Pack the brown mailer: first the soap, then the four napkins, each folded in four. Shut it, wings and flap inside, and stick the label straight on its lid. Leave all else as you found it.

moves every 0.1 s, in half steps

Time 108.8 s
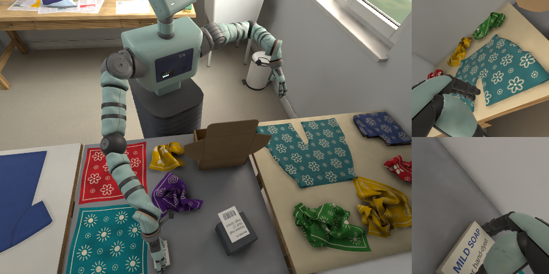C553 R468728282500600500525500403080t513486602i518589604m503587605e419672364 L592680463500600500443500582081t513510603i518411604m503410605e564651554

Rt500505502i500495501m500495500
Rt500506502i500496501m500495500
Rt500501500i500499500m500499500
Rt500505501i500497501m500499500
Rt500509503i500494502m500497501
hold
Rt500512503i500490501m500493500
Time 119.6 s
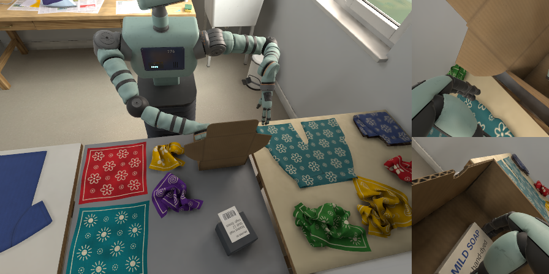C553 R525727400500600500598500518080t513488603i517583605m503583605e434666409 L569680419500600500484500599081t513510603i518411604m503410605e583650513

Rt500499500i500499500m500499500
Ri500501500m500501500
Rt500499499i500502500m500502499
Rt500498499i500503500m500503500
Rt500497498i500503500m500503500
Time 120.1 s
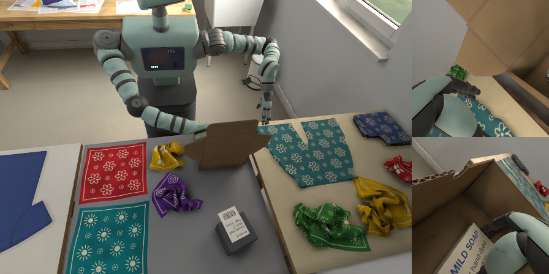C553 R525727400500600500598500518080t513485601i517586605m503585605e434666409 L569680419500600500484500599081t513510603i518411604m503410605e583650513

Rt500493496i500510496m500512497
Rt499494496i500510494m500512495
Rt500497498i500510495m500510496
Rt502500500m500504498
Rt502501501
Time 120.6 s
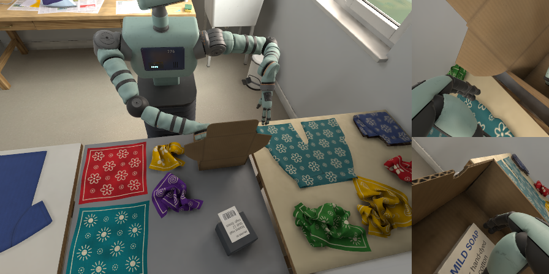C553 R525727400500600500598500518080t513480598i517597600m503597601e434666409 L569680419500600500484500599081t513510603i518411604m503410605e583650513

hold
Rt500501500
Rt498501500
hold
R496484501t499500500
R496462501e497468484
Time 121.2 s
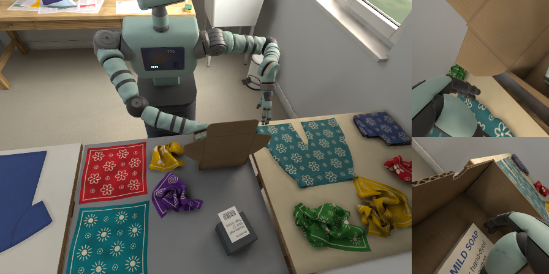C553 R525726400500600500598500518080t513482599i517597600m503598601e433665409 L569680419500600500484500599081t513510603i518411604m503410605e583650513

R497436503e493448475
R495414504e488444472
R491410505e486448473
R489416506e486452479
R485430505500502500500e483456481
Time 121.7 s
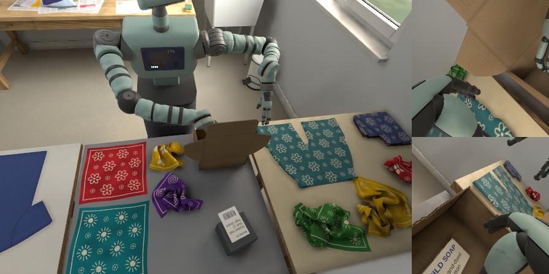C553 R524705400500600500598500518080t513482599i517597600m503598601e429651401 L569680419500600500484500599081t513510603i518411604m503410605e583650513

R476442504502510499500
R456454503502518499500
R430460499500524500500e429470472
R419470499500524500500
R429482497502518499500
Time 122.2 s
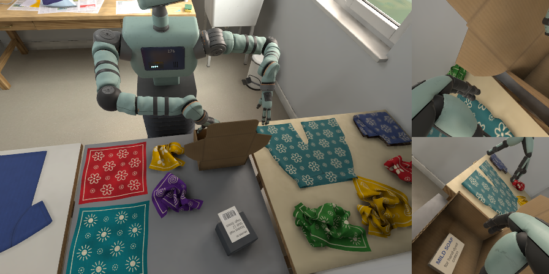C553 R511693400501600500600499501080t513482599i517597600m503598601e414641394 L569680419500600500484500599081t513510603i518411604m503410605e583650513

R453490498503512501500
R479496501
R494498502
hold
hold
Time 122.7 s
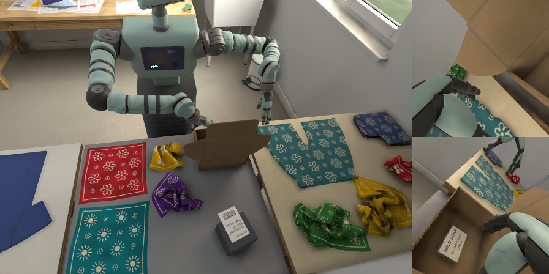C553 R505693400500600501600500496080t513482599i517597600m503598601e409639393 L569681419500600500484500599081t513510603i518411604m503410605e583650513

R482498498498508501500t500505503i500493504m500495503 L485498499t500495501i500505501m500506500
R466500495497516499500 L473502495t500489501i500511501m500511500
R449500494499524498500i500492504m500495503 L460504489i500512501m500512500
R438500492500532500500t500505502 L450506486t500488500i500512500m500512500
R431502490500536500500t500508502i500494502m500498500 L446508485t500488500i500511500m500512500
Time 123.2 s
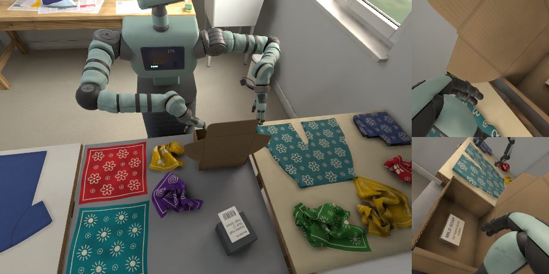C553 R495693398501600500597499478080t513486602i517590604m503592604e399638391 L561682417500600500484500599063t513499605i518424606m503423605e585647508

R431502490500536500500t500503501i500499500m500498501 L446510485t500495500i500503500m500502500
R431502490501536502500t500504501i500498501m500498500 L446508485t501482498i500511499m500506499
R431502490501534502500t500508502i500495501m500496501 L446508485t500497500i500502500m500503500e506472449
R433502490500534500500t500499500i501502500m500499501 L446510485t500487499i500509499m500506499
R433502490500536500500 L449508486t499504500i500498500m500501500
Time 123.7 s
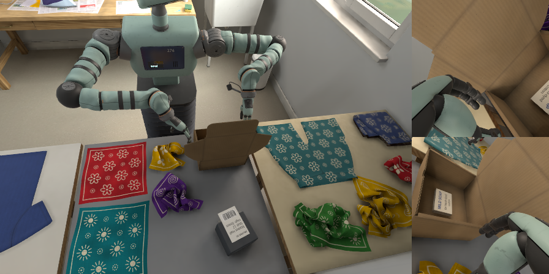C553 R476694394501600499585499447079t513495604i517584606m503589605e384637392 L547686412500600500484500599040t513485604i518434605m504432605e587639495

R431504490501536502500 L449508486
R431502490501536502500t500497499 L448510484
R431502490500536500500 L446510485500500500500
R431502490500536500500 L446508485
R433502490501534502500 L446508485
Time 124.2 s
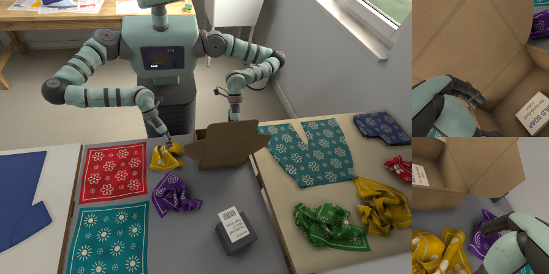C553 R458696391501600500561499421080t512490603i518589604m503590605e370637396 L533689407500600500484500599044t512489604i518432605m504432605e586650479

R433502490501534502500 L446508485
R431502490500536500500 L446508485
R431502490500536500500e465488516 L446510485
R433502491501536502500 L446510485
R435502491501534502500 L450508484
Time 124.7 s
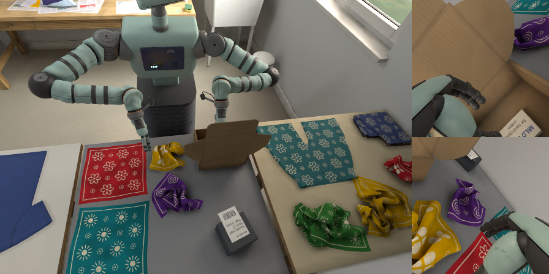C553 R439697388501600500532500405080t512489603i518589604m503590605e359635400 L519693402500600500484500599044t512489604i518432605m504432605e579662462

R446498491498528501500 L460504489
R463500496498520501500 L468504494
R481500500
L496498501498500501500
hold
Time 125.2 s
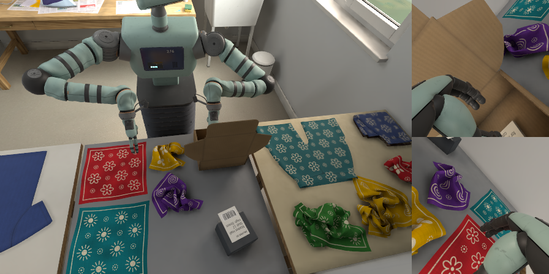C553 R430698386501600499517499401080t512489603i518589604m503590605e354634403 L512694400500600500484500599044t512489604i518432605m504432605e575665455

R501496502
hold
hold
R501498502500502500500 L499494503
hold
